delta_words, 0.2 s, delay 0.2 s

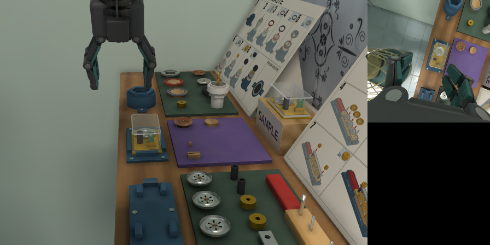R -107 204 660, -4 96 29, 99 0 13, 80. Camera 369, 1 41 91, 100 -2 0

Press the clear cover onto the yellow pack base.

done
